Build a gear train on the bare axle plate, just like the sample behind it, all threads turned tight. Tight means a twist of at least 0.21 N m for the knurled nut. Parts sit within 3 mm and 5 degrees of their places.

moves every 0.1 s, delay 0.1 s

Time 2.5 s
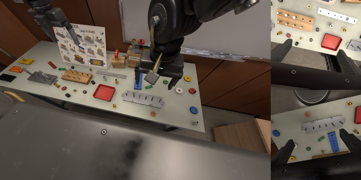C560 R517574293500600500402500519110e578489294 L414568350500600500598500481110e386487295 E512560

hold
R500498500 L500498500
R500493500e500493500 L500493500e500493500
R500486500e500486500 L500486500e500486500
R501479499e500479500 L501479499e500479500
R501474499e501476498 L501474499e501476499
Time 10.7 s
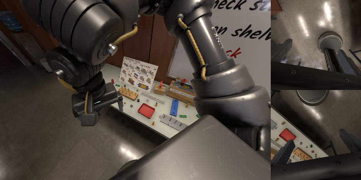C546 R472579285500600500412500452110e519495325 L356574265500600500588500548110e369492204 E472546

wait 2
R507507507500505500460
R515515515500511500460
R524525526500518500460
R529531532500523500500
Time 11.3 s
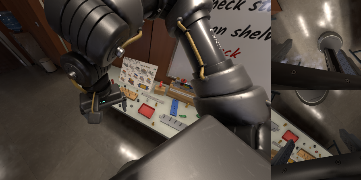C546 R476583289500600500408500461110e521497328 L356574265500600500588500548110e370493204 E472546

R533535536500525500500
R533536536500526500460e532526527
R533535536500526500460e535517519
R533535535500526500460e537518518
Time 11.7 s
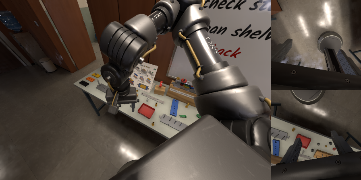C546 R490599305500600499400500499057e535509341 L356574264500600500588500548110e369492203 E472546

R533534535501526500470e537524519
R533535535501526500500e538532520
R533536537500526500500e540533516
R533536537500525500500
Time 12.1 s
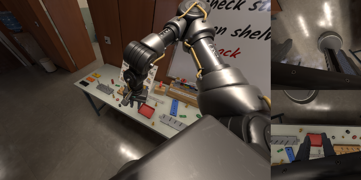C546 R501611318500600500405500531027e547517348 L356574265500600500588500548110e369493204 E472546

R533535536501526500500
R533534535501526500500
R533535535501526500500
R533535536500526500500
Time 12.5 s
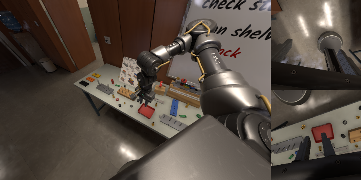C546 R514625332500600500422500563027e564531352 L356574265500600500588500548110e369492203 E472546

R533536536500526500500
R533536537501526500500
R533536537501526500500
R532535536501526500500
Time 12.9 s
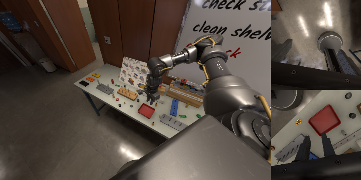C546 R527640347500600500449500586027e580543351 L356574264500600500588500548110e369492203 E472546

R532534535501526500500
R532535536501526500500
R531534536501525501500
R529532533501523501500
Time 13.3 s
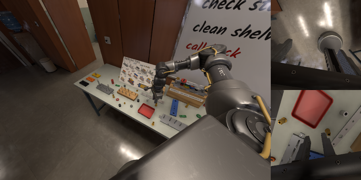C546 R540654361501600500483501599027e590553349 L356574265500600500588500548110e369492204 E472546

R523525527501518500500
R515517519500513500500
R506508510
R501502503501503500500
